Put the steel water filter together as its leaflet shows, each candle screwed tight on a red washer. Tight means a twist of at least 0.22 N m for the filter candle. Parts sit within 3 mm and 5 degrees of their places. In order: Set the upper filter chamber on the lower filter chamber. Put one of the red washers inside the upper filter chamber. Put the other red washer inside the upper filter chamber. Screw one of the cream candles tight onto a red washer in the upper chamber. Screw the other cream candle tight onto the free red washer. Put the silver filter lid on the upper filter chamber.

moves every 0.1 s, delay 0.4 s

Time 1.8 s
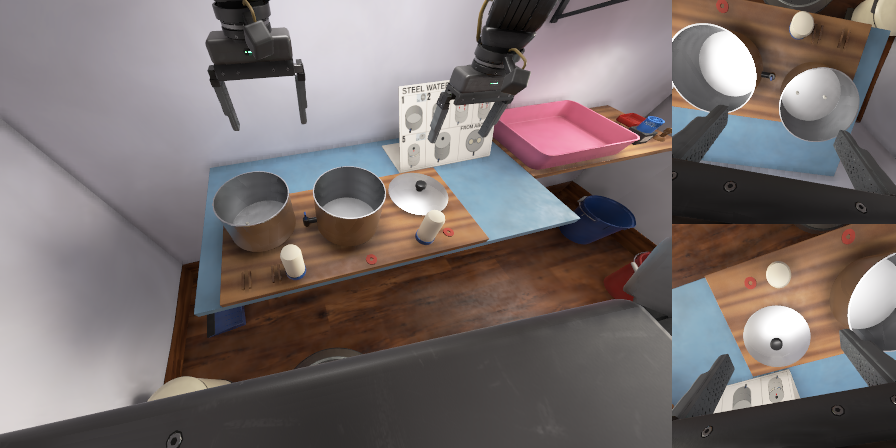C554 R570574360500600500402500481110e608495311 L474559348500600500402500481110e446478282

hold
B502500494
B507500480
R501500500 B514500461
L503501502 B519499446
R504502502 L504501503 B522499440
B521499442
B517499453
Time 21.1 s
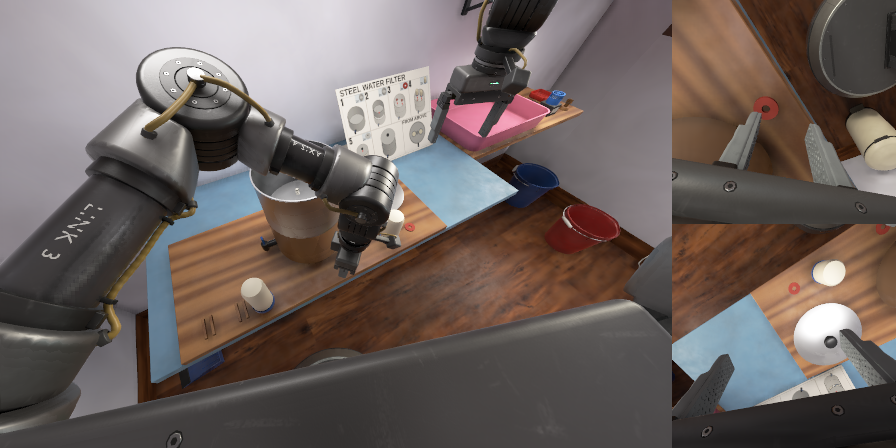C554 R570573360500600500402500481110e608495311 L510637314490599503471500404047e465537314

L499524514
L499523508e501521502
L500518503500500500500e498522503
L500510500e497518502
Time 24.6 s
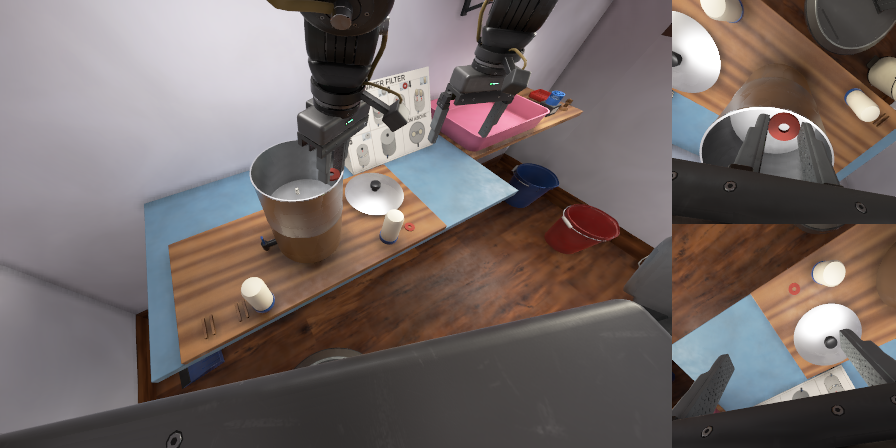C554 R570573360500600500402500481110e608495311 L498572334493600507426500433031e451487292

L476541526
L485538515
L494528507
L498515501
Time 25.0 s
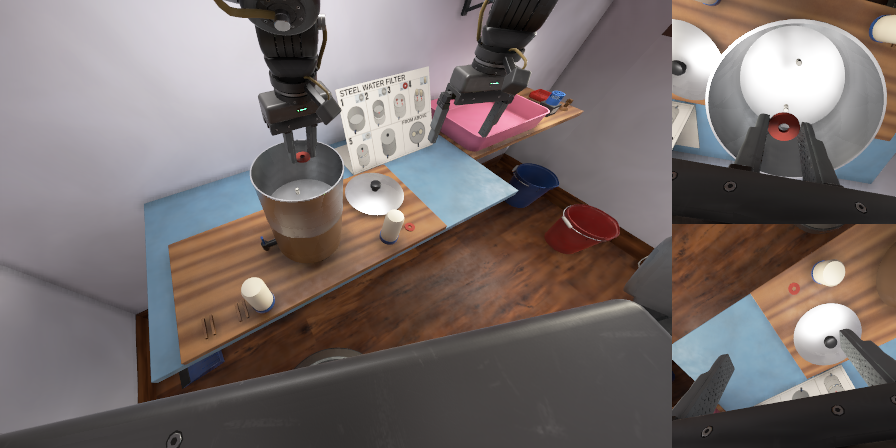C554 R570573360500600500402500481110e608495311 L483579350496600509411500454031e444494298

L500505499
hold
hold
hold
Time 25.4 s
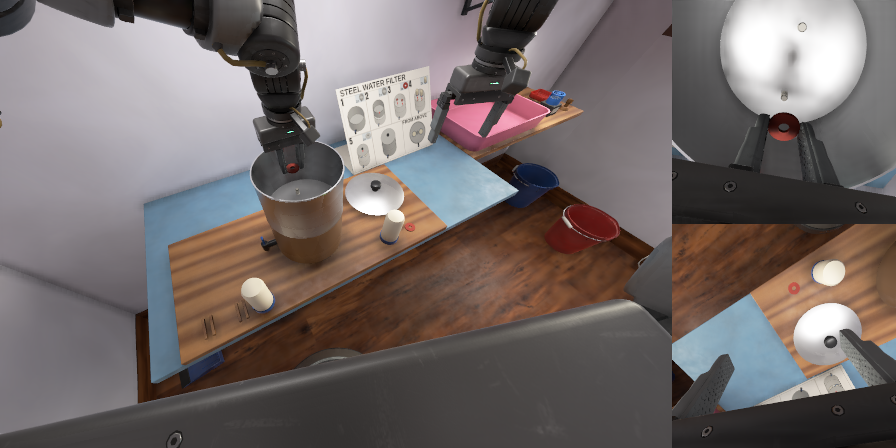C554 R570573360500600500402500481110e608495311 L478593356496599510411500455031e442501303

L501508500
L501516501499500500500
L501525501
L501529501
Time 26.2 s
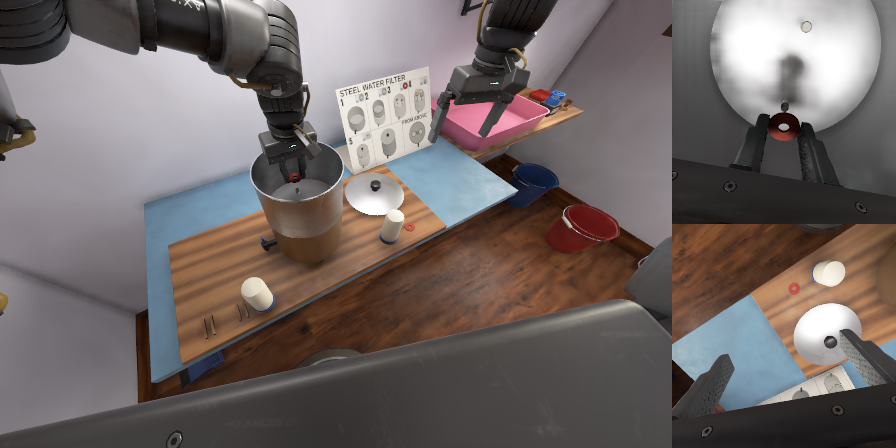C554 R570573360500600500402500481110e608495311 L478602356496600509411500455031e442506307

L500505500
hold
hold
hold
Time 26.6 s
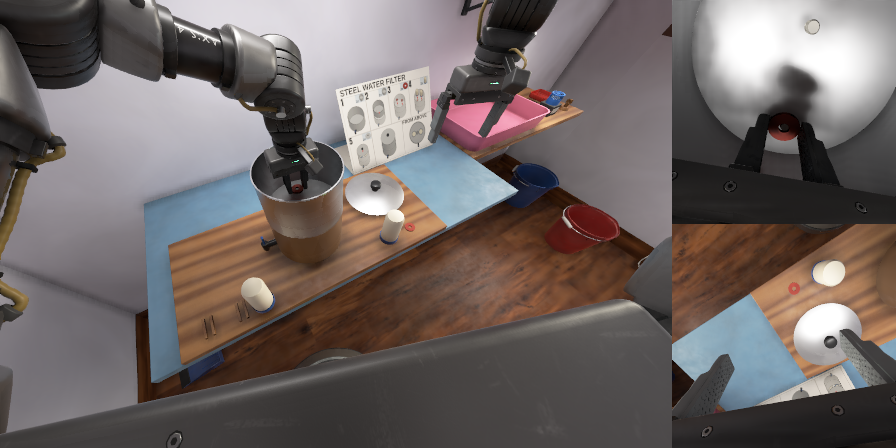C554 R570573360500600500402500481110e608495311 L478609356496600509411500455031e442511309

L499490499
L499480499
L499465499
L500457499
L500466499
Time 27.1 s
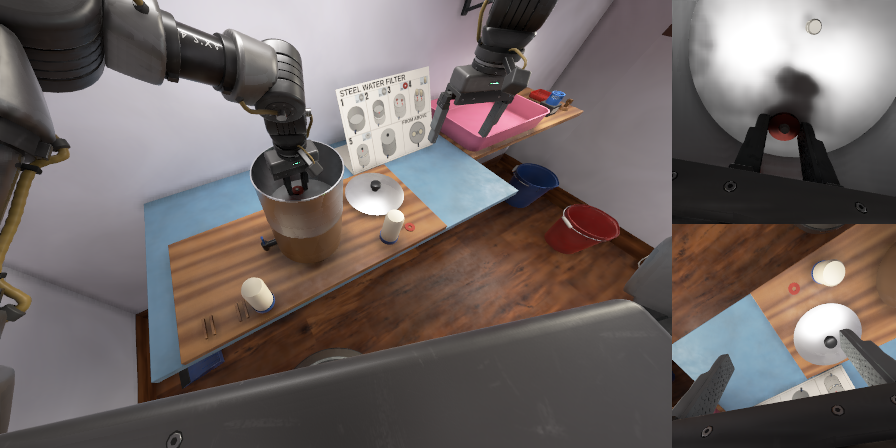C554 R570573360500600500402500481110e608495311 L478610356496600509411500455031e442510309

L499483499
L499496500
hold
hold
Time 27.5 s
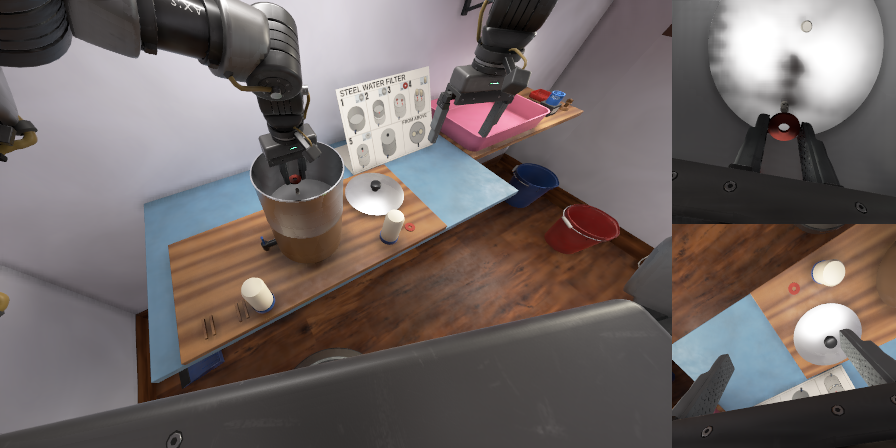C554 R570573360500600500402500481110e608495311 L478596356496599509411500455031e442502304

hold
hold
hold
L500508500
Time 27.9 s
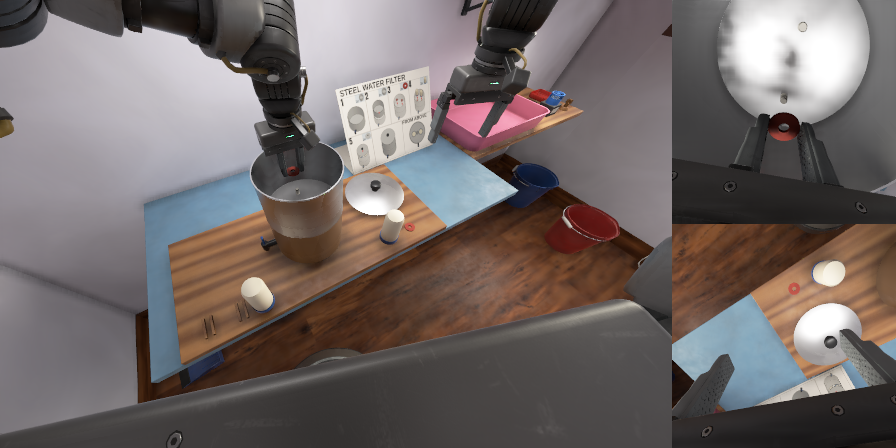C554 R570574360500600500402500481110e608495311 L478594356496600509411500455031e442501303

L501517500
L501526500
L501529501
L500527500
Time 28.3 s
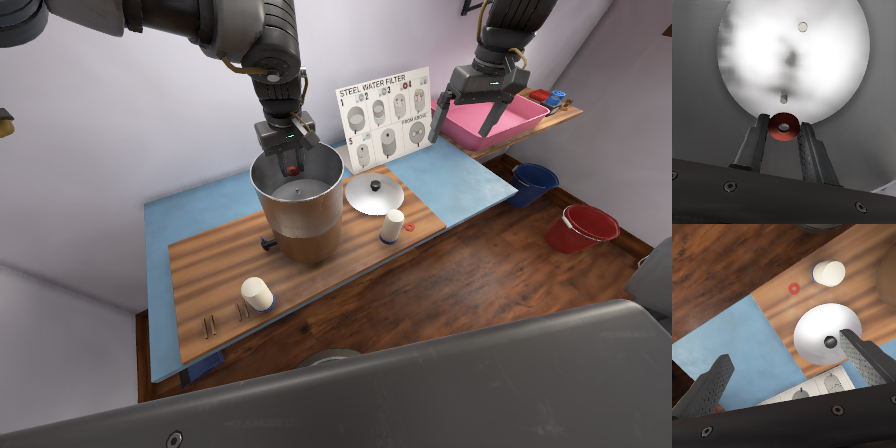C554 R570573360500600500402500481110e608495311 L478594356496599509411500455031e442502304

L500521500
L500514500
L500510499
hold
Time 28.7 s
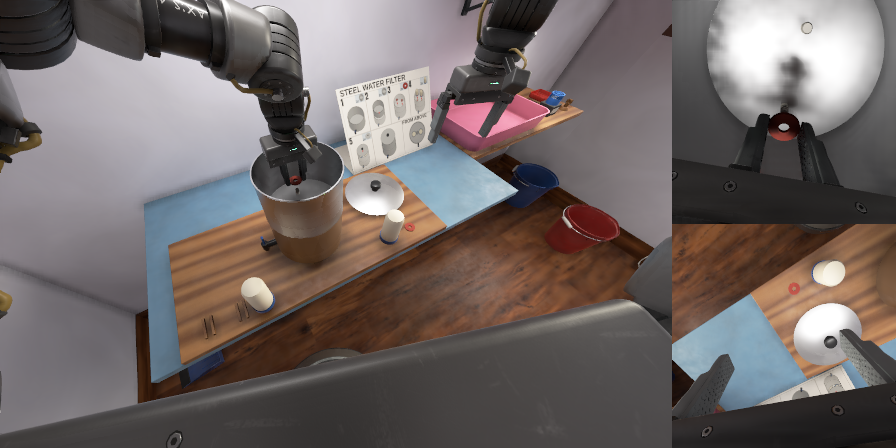C554 R570573360500600500402500481110e608495311 L478604356496600509411500455031e442508308

hold
L500500500
hold
hold
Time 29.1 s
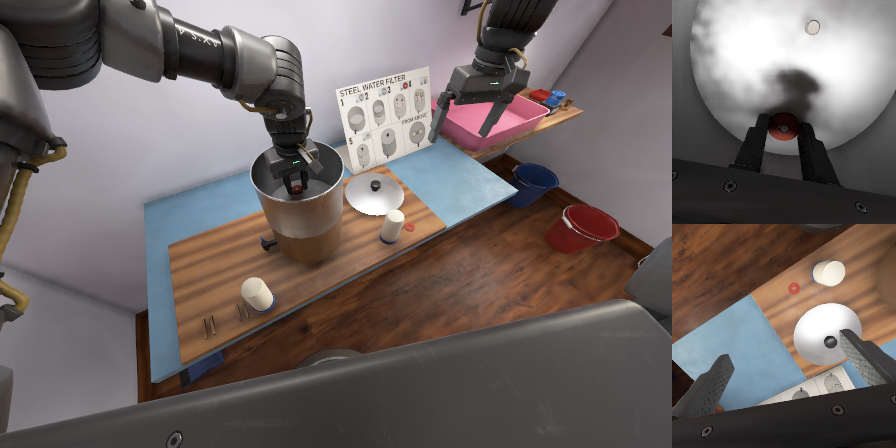C554 R570573360500600500402500481110e608495311 L478610356496599509411500455031e442511309

L500503500
L500506500
L499507500
L499506500500500501510
hold
L500501499
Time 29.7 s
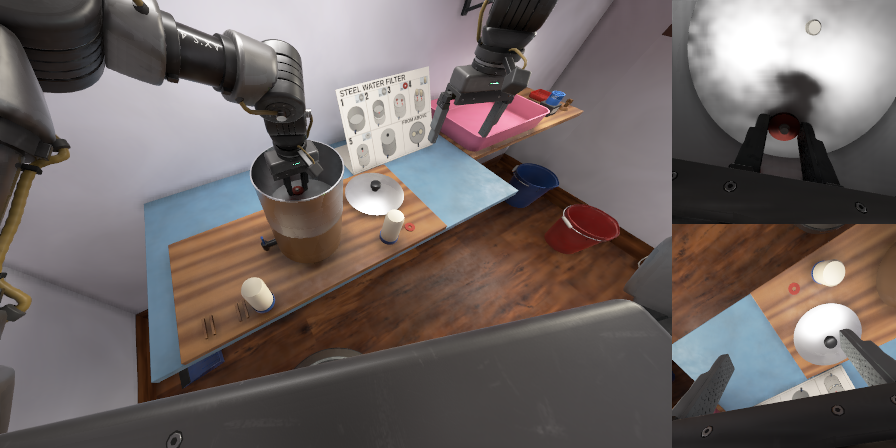C554 R570573360500600500402500481110e608495311 L478611356496599509411500455031e442512310

hold
L500500500
hold
hold
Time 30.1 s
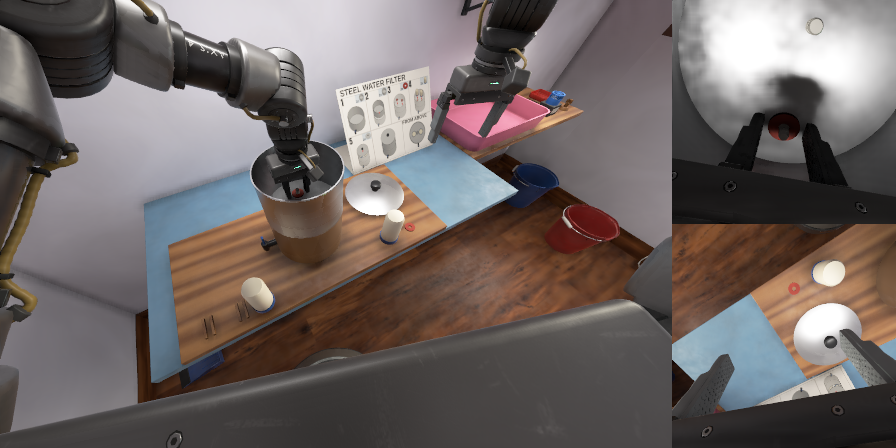C554 R570573360500600500402500481110e608495311 L478613356495599509411499455041e443513310

hold
R498509498500497500460 L500490500
R497519497500491500460 L500479499500498499500
R495530495500478500460 L498463498501490498500
R494535495500464500460 L496452496501479498500
R494537494500455500462e505520512 L493448494500467497500
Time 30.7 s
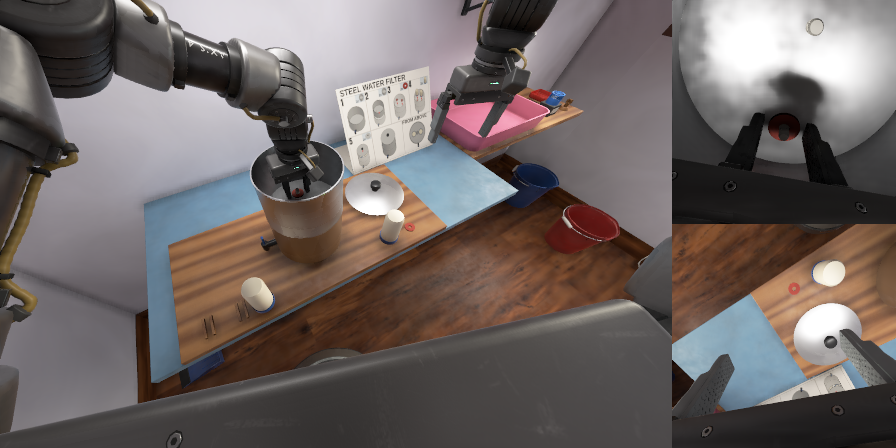C554 R570575360500600500402500480110e609496311 L478612356495599509411499455041e443512310

R494536494500452500500e506522513 L490452491500457496500
R494537495500450500500e507526514 L486456489500452495500
R494537496500450500500 L484459487500452496500
R494536495500451500500e503525513 L480462484500452496500
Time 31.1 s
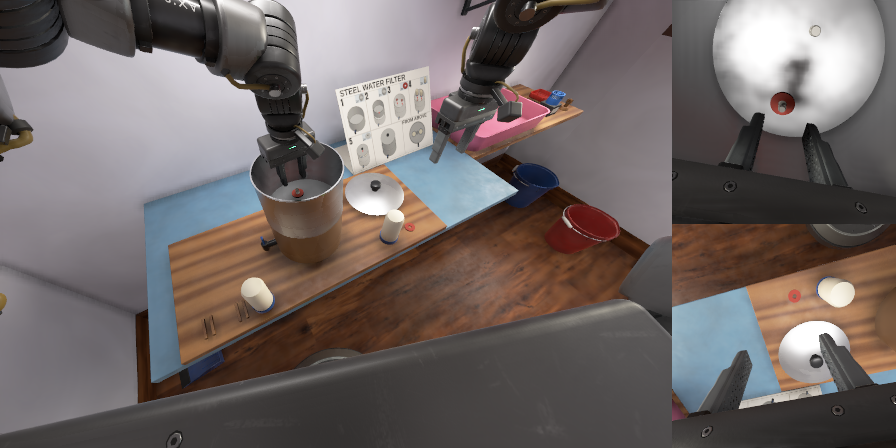C554 R568588358500600500420500440065e610502315 L477594355495599509426503433041e439503305

R494535495500451500500e503525512 L478464481500452497500e478479481
R495536494500451500500e503530513 L475466479500452497500e477476477
R495537495500450501500e501528512 L473469477500452497500e476476474
R496537496500450501500 L471474475500452497500e473479473
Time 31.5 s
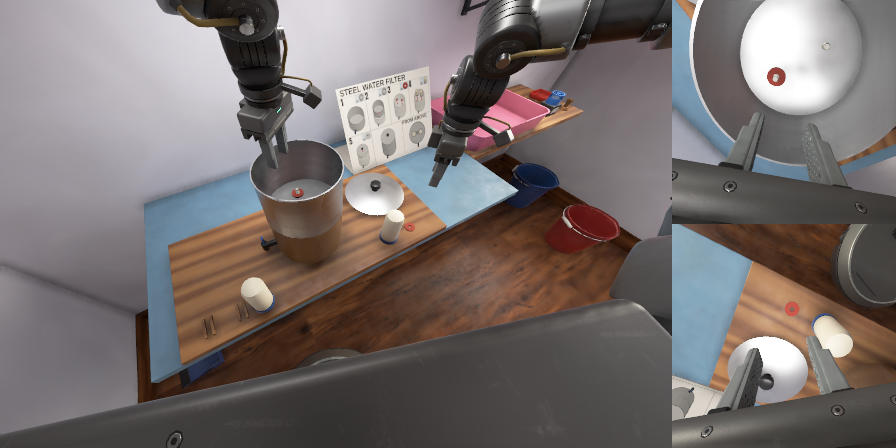C554 R566603356500600500477500403047e611512321 L471577350497600507484506401041e431496299

R495537496500450500500e499527511 L469477474499451497500e471483473
R495537496501452500500 L467481472499451497500e470485472
R496537496501457500500 L466485472499452498500e468489473
R498532497500469500500e497524508 L465490471499452498500e467492473
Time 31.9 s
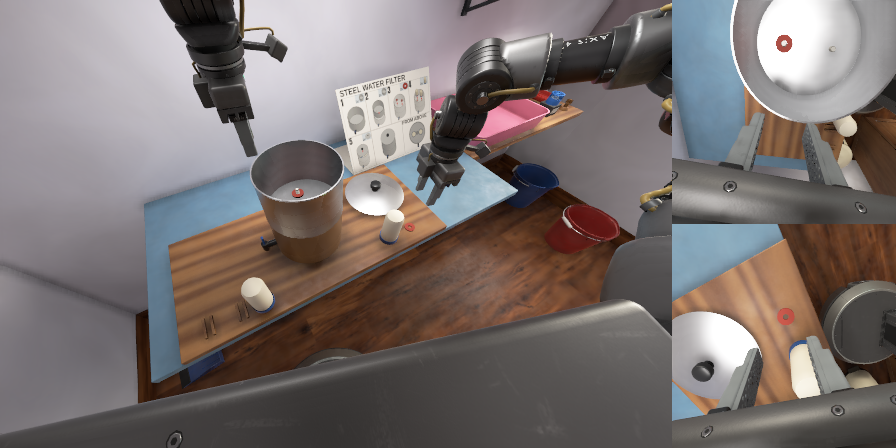C554 R564618354499600499544500410047e611522326 L460565341497600505549506413041e420486289

R499526498500483500500e500526506 L464494471499451498500e466494472
R499515500500494500500e502518503 L464500470499451498500e464500474
L466506471498453499500e463507479
R499500500 L467517473498458499500e462514485
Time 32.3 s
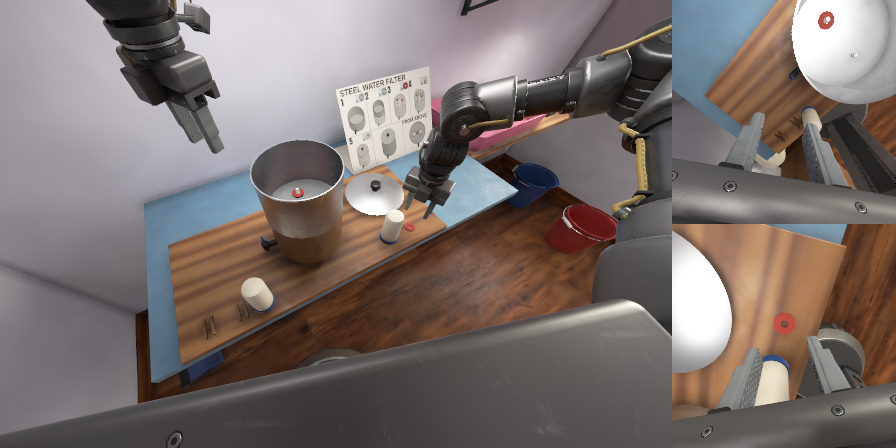C554 R562632353500600500586500450047e610533330 L446558330499600503593502463041e407482278

L471525476499465499500
L481528484499477500500
L490524492499489500500
L498514498
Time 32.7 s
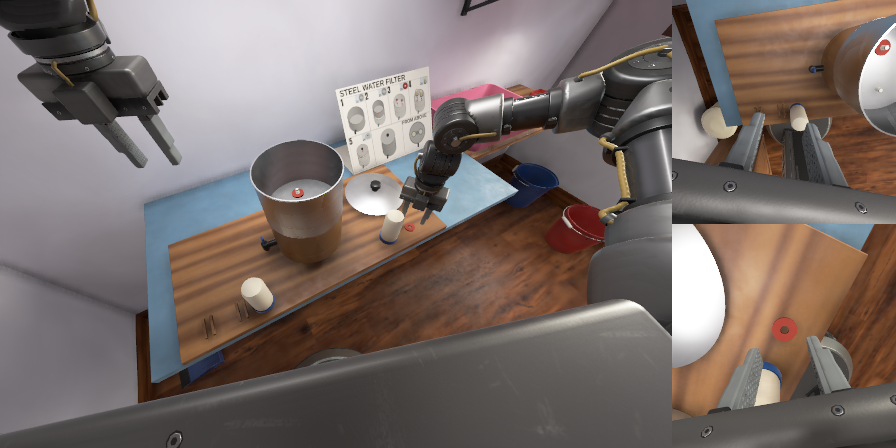C554 R562636353500600500589500455047e610538331 L432561318500600501596500527041e392484269

L501505499500499500500
L501500500
hold
hold
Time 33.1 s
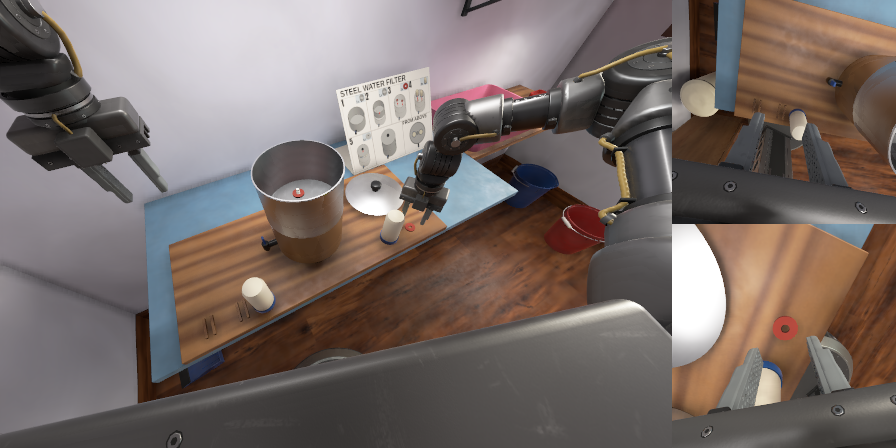C554 R562637353500600500589500454047e611538331 L427570313500600500588500547041e384490268

hold
R502506501
R503513502500499500500
R503523502
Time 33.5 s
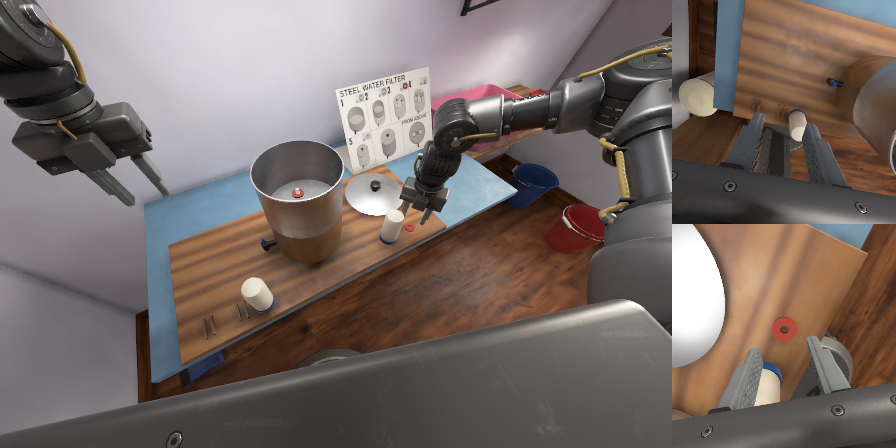C554 R562637353500600500589500454047e610538331 L427570313500600500588500547041e384490269

R502527502
R501524501
R500516501
R500508500
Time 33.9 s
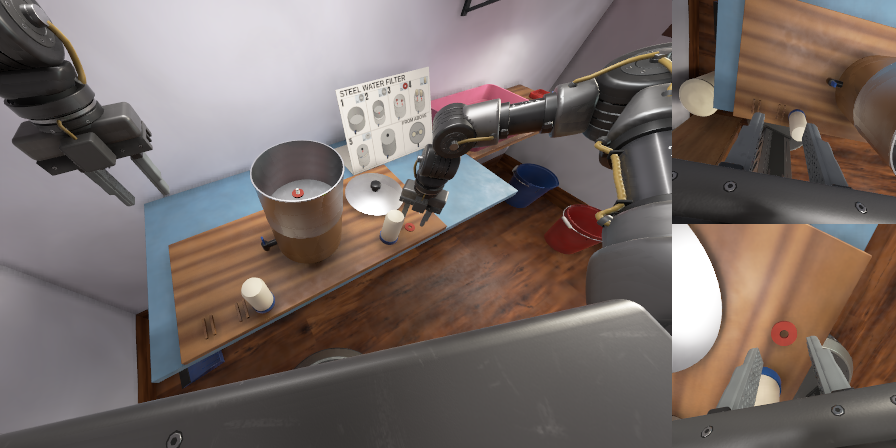C554 R563641353500600500589500455047e610541332 L427570314500600500588500547041e384490269

R500503499
hold
hold
R500501500500500500476 L500500500
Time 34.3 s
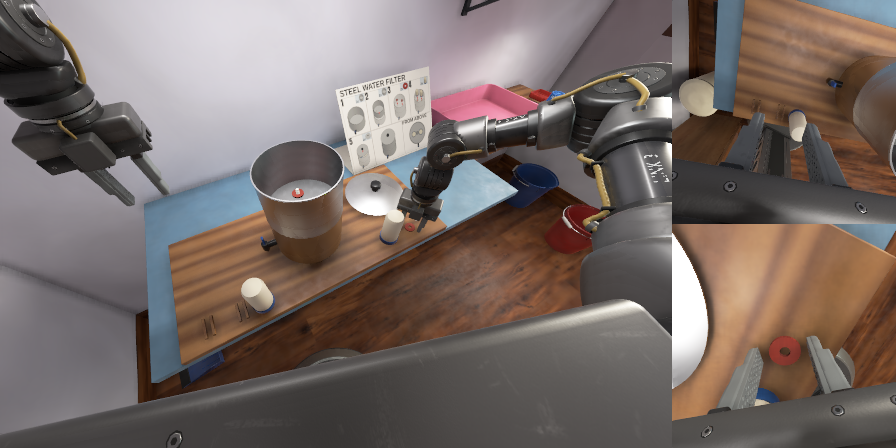C554 R563649354500600500589500455047e609546333 L427570313500600500588500547041e384490268

hold
hold
hold
hold
hold
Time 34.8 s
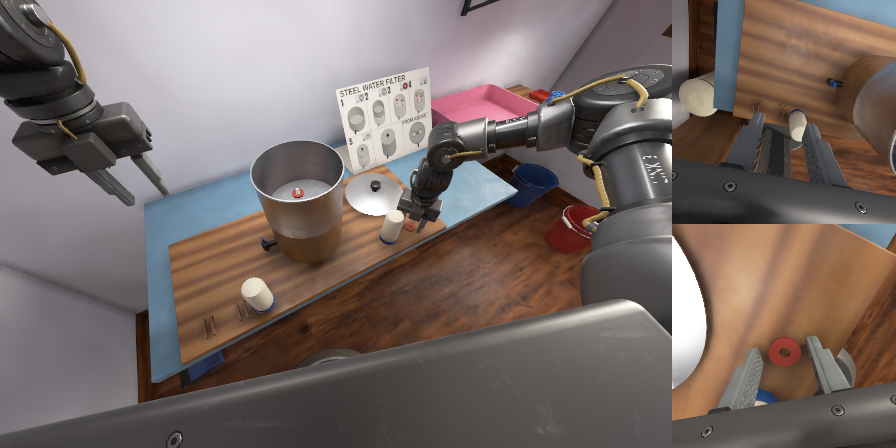C554 R563649354500600500589500455047e610546333 L427570313500600500588500547041e384490269

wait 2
R501490500
R501478500500499500500
R500461500500497500500
R500450499500494500500e504467492
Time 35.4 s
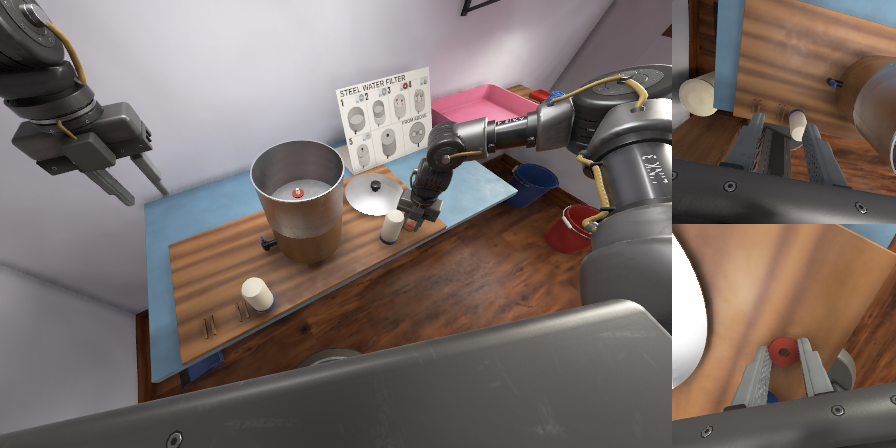C554 R563649354500600500589500455029e609546333 L427570313500600500588500547041e384490269

R499442500500491500500e505460489
R498443499500489500500e502463489
R491445498499488500500e497464491
R482449495499487500500
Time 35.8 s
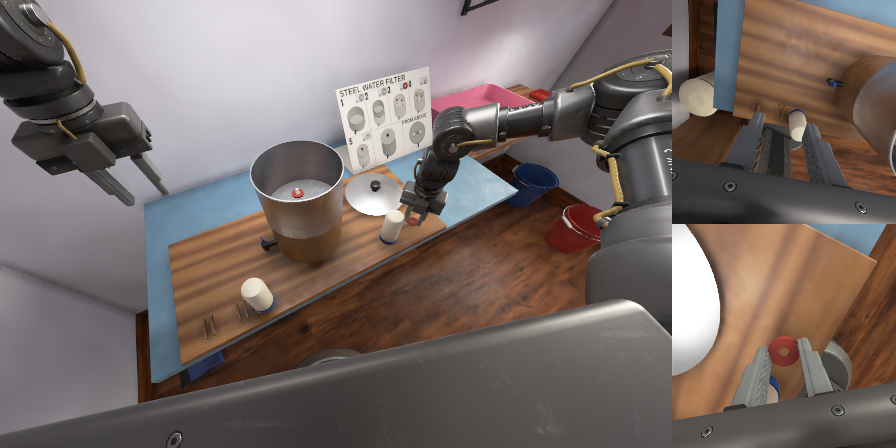C554 R563635354500600500591501459029e612537330 L427570313500600500588500547041e383490268

R471452494500487499500
R465455492500487499500
R459456491500486500500e466460496
R457458490499486500500e464459494
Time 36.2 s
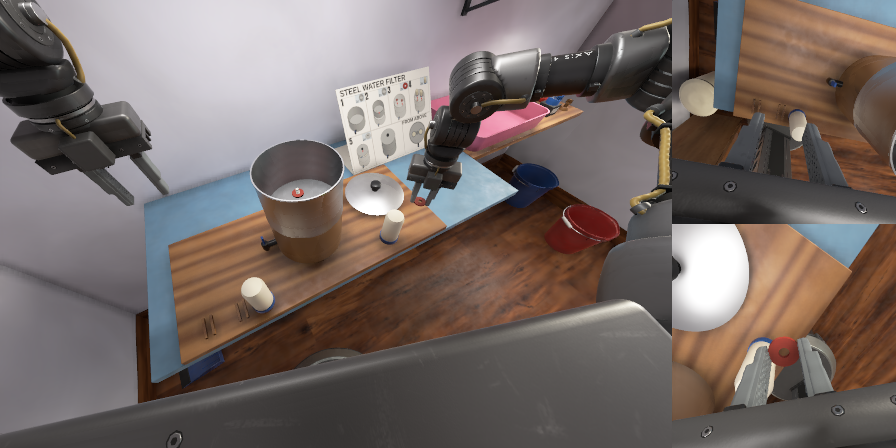C554 R559613353499600500597501474029e611522327 L427570313500600500588500547041e383490268

R456461489499487500500e463465494
R454463489500487500500
R453466489500486500500
R452468489500486500500
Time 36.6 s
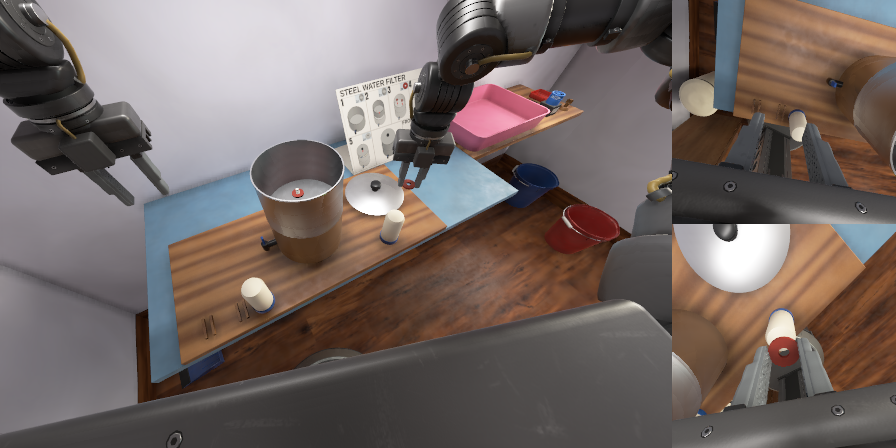C554 R544595349500600500600500493029e598507325 L427570313500600500588500547041e384490268

R449471488500487501500
R448475487500487501500
R445482487500486500500e451486492
R445491487500487500500e449491493
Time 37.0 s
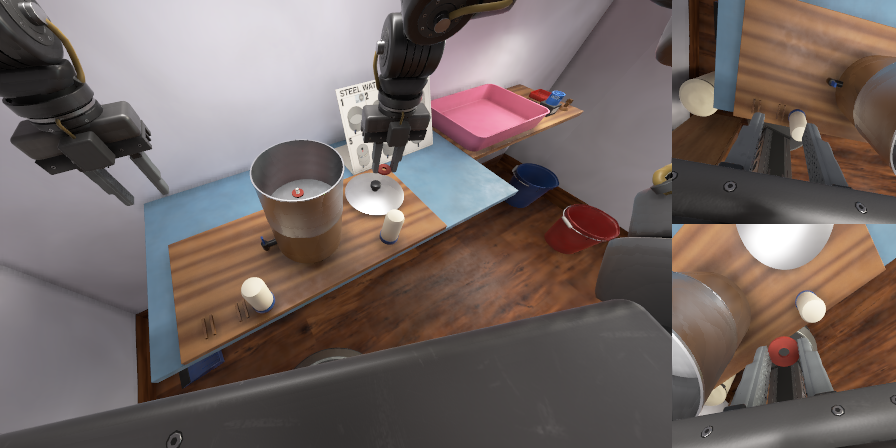C554 R525580345500600500599500513029e582497323 L427570313500600500588500547041e384490268

R448506488500488500500e452501498
R456521490500489501500e460511504
R469537493500490501500
R480545496500492501500
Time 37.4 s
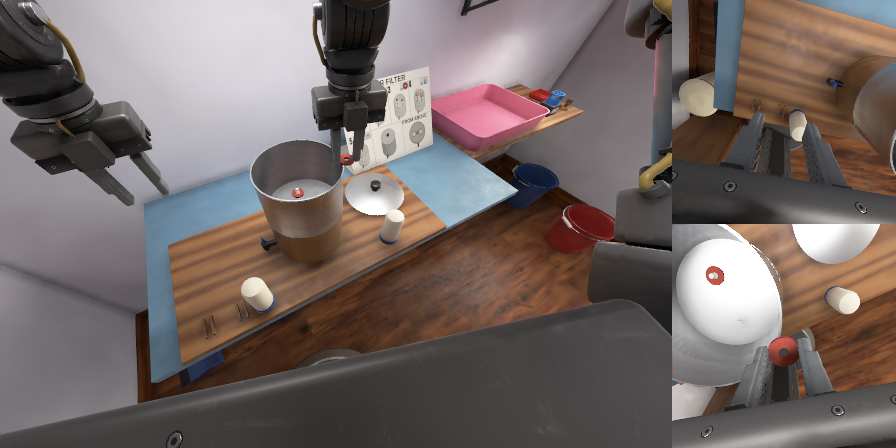C554 R503573340500600500595500531029e562492320 L427570313500600500588500547041e384490268

R490541498
R496530499500498500500
R499516499
R500506499
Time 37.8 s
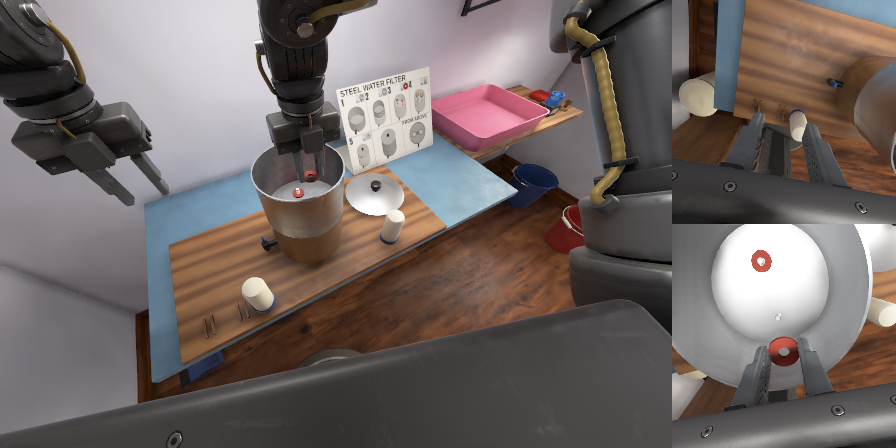C554 R489586336500600500590500544029e549499324 L427570313500600500588500547041e384490269

hold
hold
hold
R501507500
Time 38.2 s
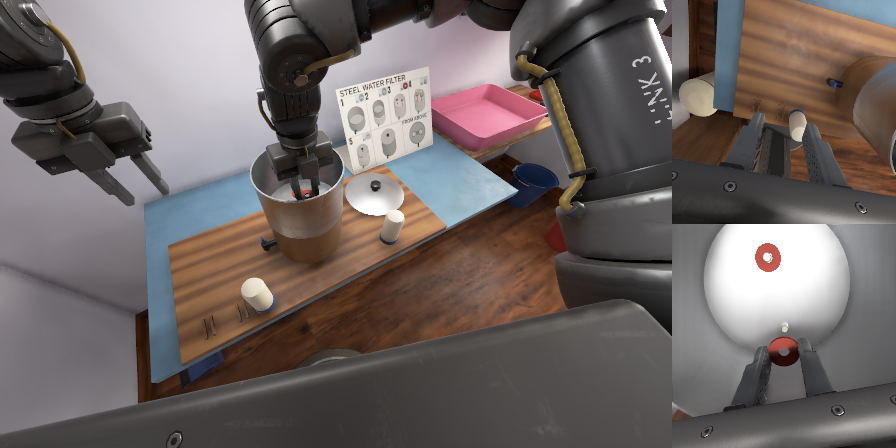C554 R488594336500600500589500545029e547504327 L427570313500600500588500547041e384490268

R501516500
R501525500
R501529501
R501528501
R501522500
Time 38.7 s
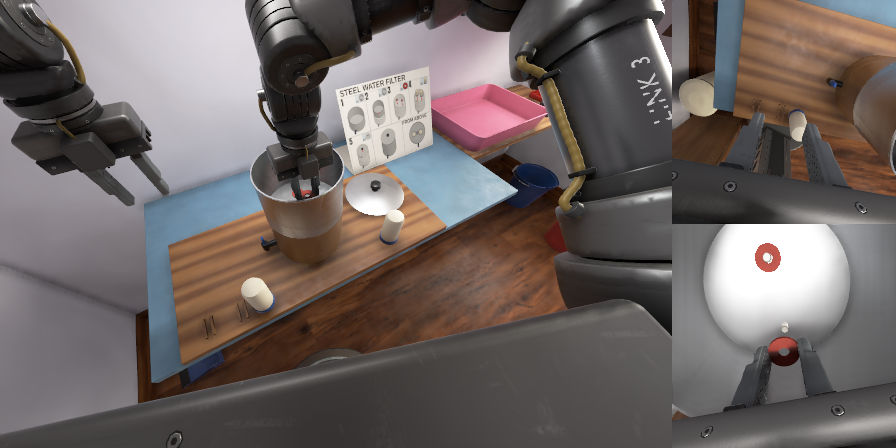C554 R488596336500600500589500545029e547506328 L427570313500600500588500547041e384490269

R500514500
R500510499
hold
hold
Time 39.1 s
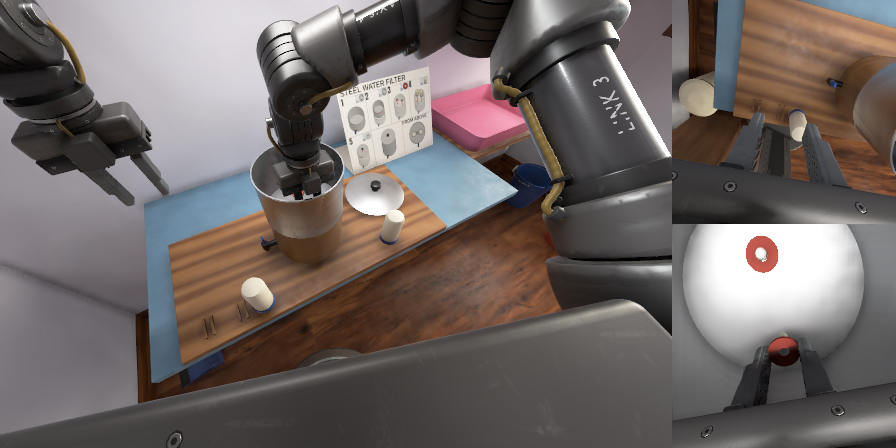C554 R489606336500600500589500545029e545513331 L427570313500600500588500547041e384490268

hold
R500503500
R500506500
R500507500
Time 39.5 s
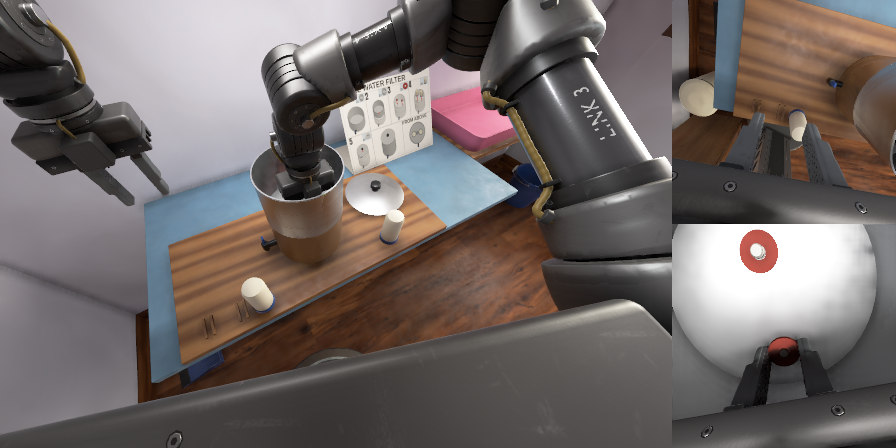C554 R489610336500600500589500545029e545514332 L427570313500600500588500547041e384490268

R500506500500500500512
hold
hold
hold
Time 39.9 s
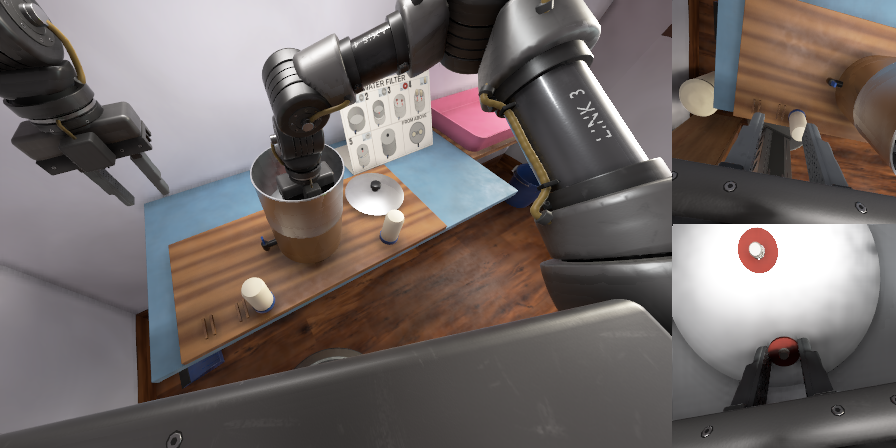C554 R489612336500600500589500545029e544516332 L427570313500600500588500547041e384490268

hold
hold
R501493500 L504505497500499500534
R501483500e503486494 L510511494500497500500
R500468500e505476490 L518521489500489500500
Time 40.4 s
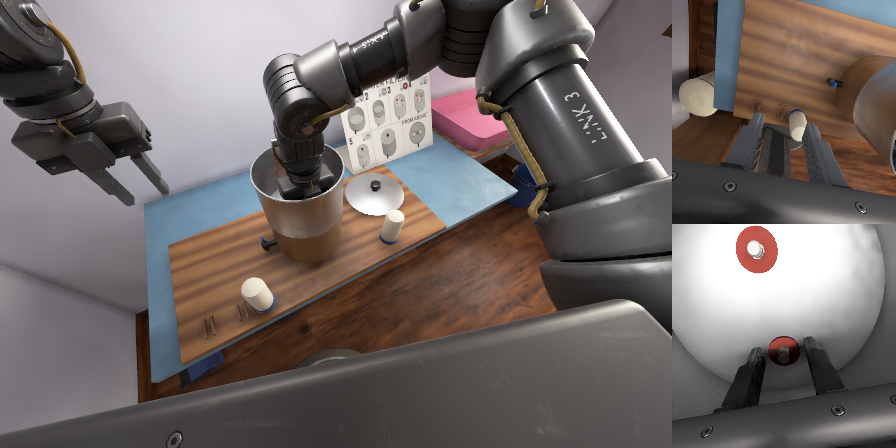C554 R488613336500600500589500545041e544516333 L427570313500600500588500547041e384490268

R500457500500501500500e507471487 L524529485500481500500
R500451500500505500500e508470485 L528534482500474500500
R501451499500510500475e508472484 L530537481500470500500
R502453499500522500500e508475486 L531538481500468500500
R504455498500533500500e509479488 L530539481500468500500
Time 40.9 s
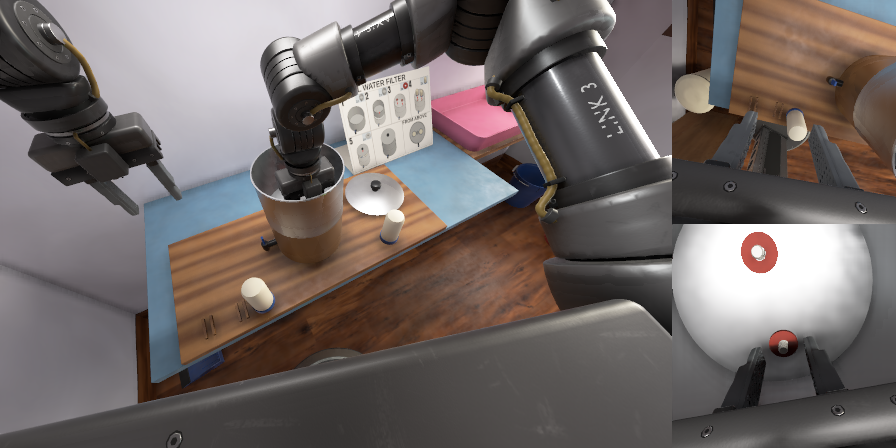C554 R489604336500600500589500545041e546508329 L432576310500600500583500556069e384493273

R508457497499540500500e510475484 L529539482500468499500
R512459496499542500500e513473481 L528540483500468499500
R517466493500539500500e518473481 L526540484500470499500
R522480491500534500500e522484489 L522537486500475500500
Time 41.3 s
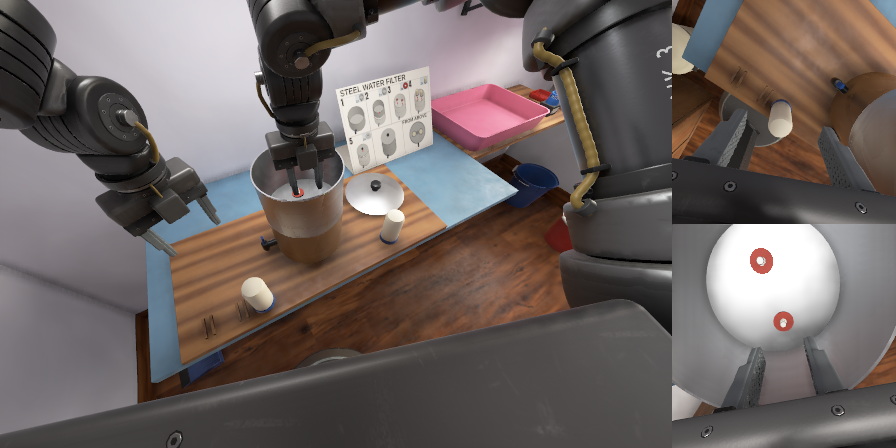C554 R489584336500600500597500525033e550498324 L444591303499600500553500585075e392497285

R524499491500531500500e525497500 L516530490500484500500
R522514492500528500500 L509521495500493500500
R515521494500521500500 L503511498
R508519496499512500500
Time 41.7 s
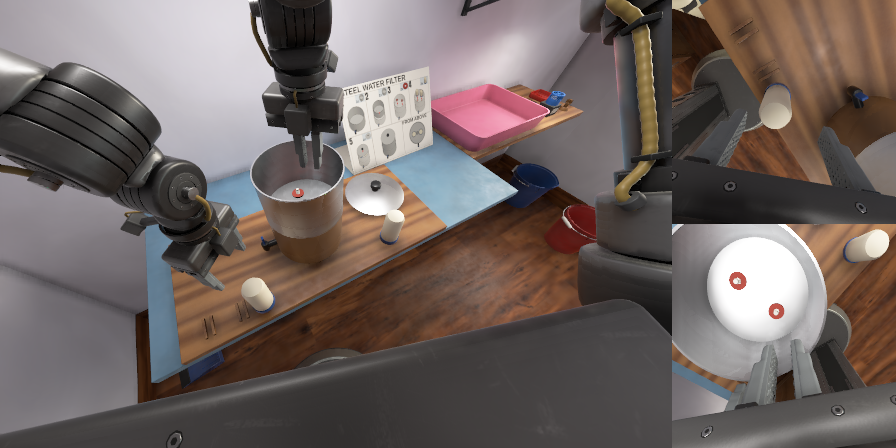C554 R495569334500600500595500470016e557488317 L455608296500600500514500599075e405506299

R502511498 L499500500500500499500
R500504498500501499500
hold
R500500500
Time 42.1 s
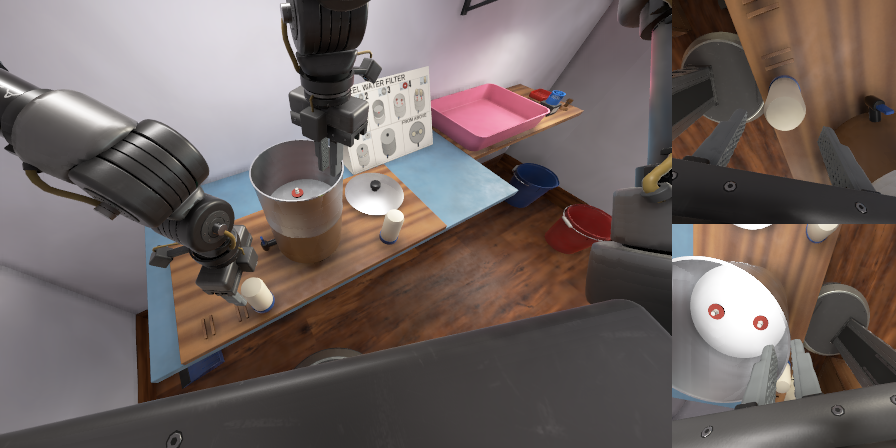C554 R502574331499600500580501439016e563492321 L458615294500600500504500600075e409510303

hold
hold
L500507500
L500516500
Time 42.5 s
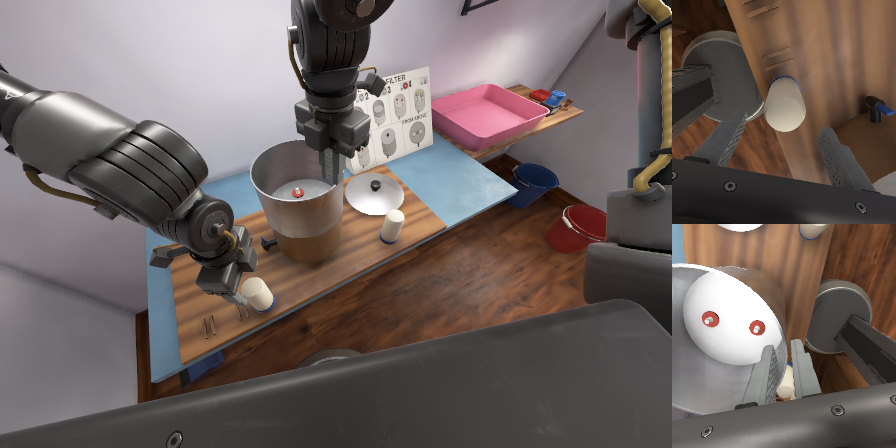C554 R502576330500600500578500438016e563493321 L458615294500600500504500600075e408510303

L500527500e508523514
L500532501500500501500
L500528501
L500519500
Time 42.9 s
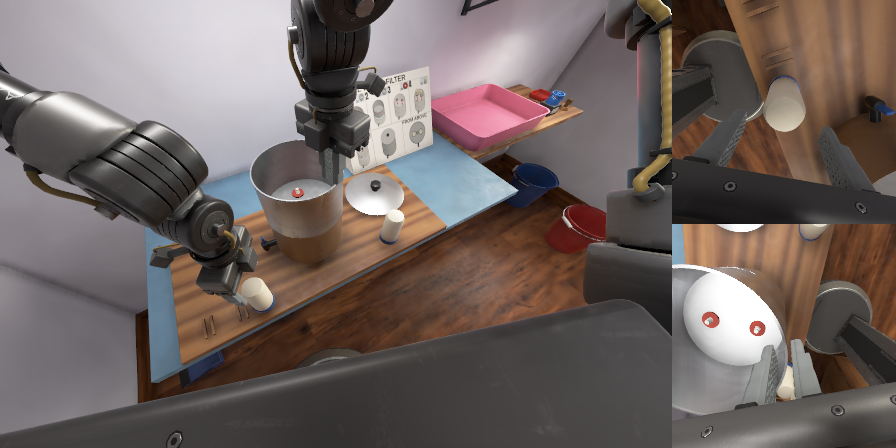C554 R503576331500600500578500438016e563493321 L458617294501600500504500600075e409513305

L500509499
hold
hold
L500500500500500500471
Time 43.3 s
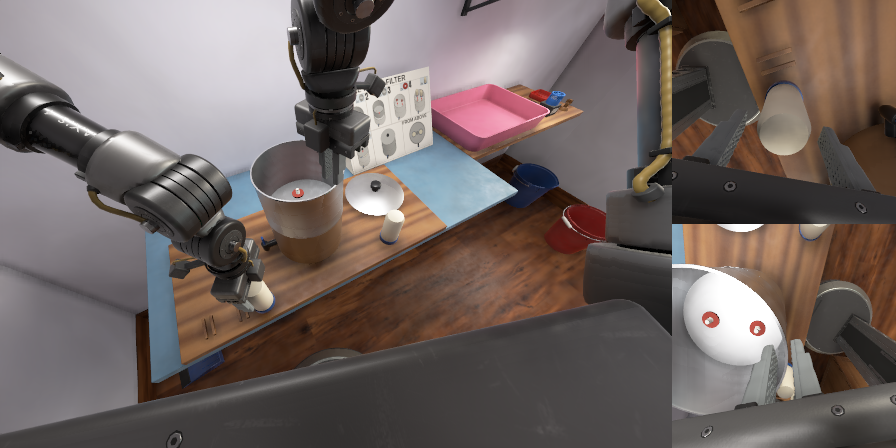C554 R503576330500600500578500438016e563493321 L458628294500600500504500600075e411523310

hold
hold
hold
hold
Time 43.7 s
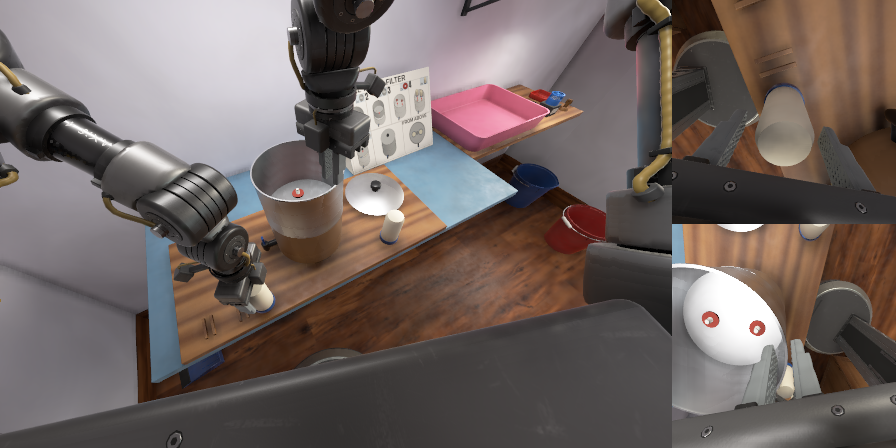C554 R503576331500600500578500438016e563493321 L458630294500600500504500600075e412524310

hold
hold
hold
R501507500 L500490500
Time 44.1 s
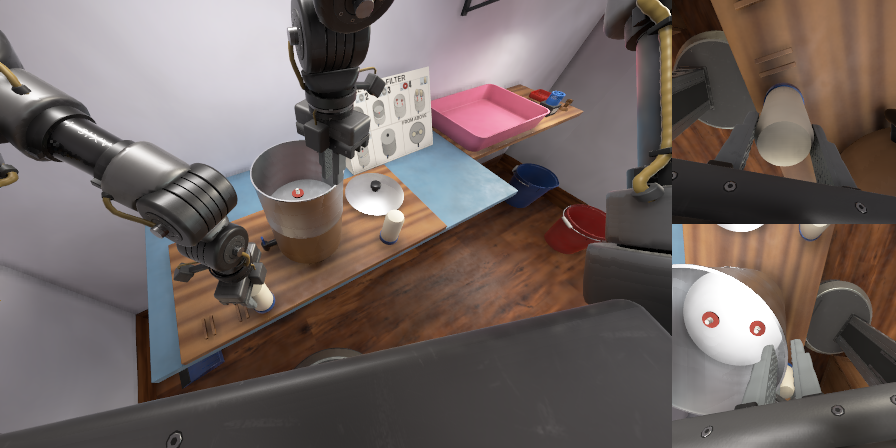C554 R503576331500600500578500438016e563493321 L458630294500600500504500600051e412524310

R501515500 L500479500500499500500
R501524501 L501465503500496500500
R501529500 L502455505500494500500
R501532500500499501500 L502447505500490500500e490452470
R501531500 L501444502500487500500e489451465
R501526499 L500445497500485500500e487454462
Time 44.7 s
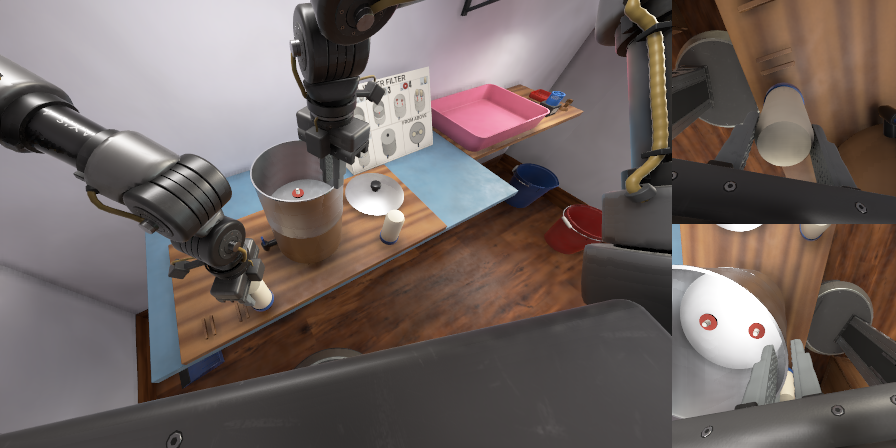C554 R503582331500600500578500438016e563496324 L458622295500600500502500600051e410517307

R500519499 L499446495500485500500e487459461
R499510499 L499448496500486500500e488465462
R500504500 L500448500500486499500e489470463
L502448505500485500500e493474466
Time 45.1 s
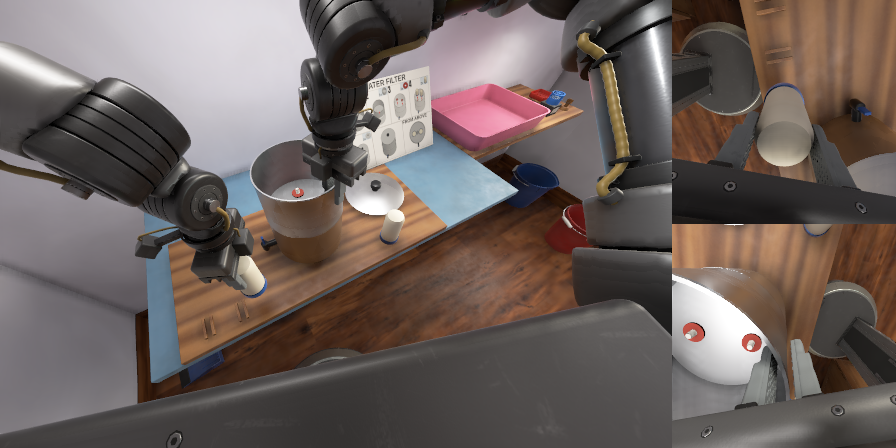C554 R503594331499600500579500438016e562503329 L458600296500600500485500599051e406498293

R501500500500500500484 L504447511500484500500e499476470
L507448519500484500500e506479476
L509451525500485500500e513482484
L511457533500485500500e522486493
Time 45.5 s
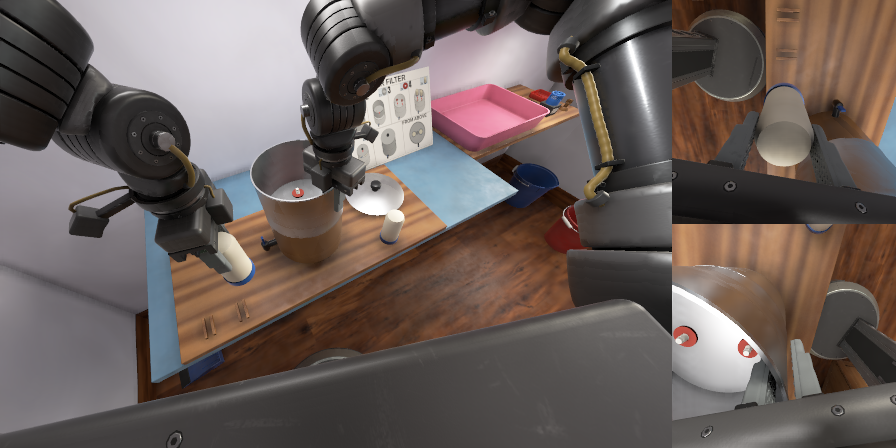C554 R503597331499600500579501438016e562505330 L458579295500600500465500594051e402485279

L513463539500484500500e530488500
L515471546500484500500e536492508
L515478549501484500500e540496514
L511486552501484500500e540501518
